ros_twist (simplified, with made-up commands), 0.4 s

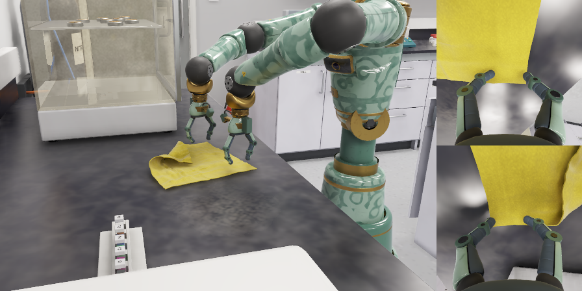R 438 84 26, 0 0 -100, 86 51 0, 34, tips 0 -23 96, 0 22 97. L 346 226 25, 0 0 -100, -86 -51 0, 34, tips 0 22 96, 0 -23 97. Camera 397 1079 355, 0 -94 -33, -100 0 0

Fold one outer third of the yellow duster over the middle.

right_twist: {linear: {x: -0.009, y: -0.003, z: -0.040}, angular: {x: 0.00, y: 0.00, z: 0.02}}
right_gripper: {position: 0.035}
right_thumb: {thumb_x: 0.000, thumb_y: 0.000, thumb_z: 0.000}
right_index: {index_x: 0.000, index_y: 0.000, index_z: 0.000}
left_twist: {linear: {x: -0.004, y: -0.003, z: -0.038}, angular: {x: 0.00, y: 0.00, z: 0.00}}
left_gripper: {position: 0.034}
left_thumb: {thumb_x: 0.000, thumb_y: 0.000, thumb_z: 0.000}
left_index: {index_x: 0.000, index_y: 0.000, index_z: 0.000}
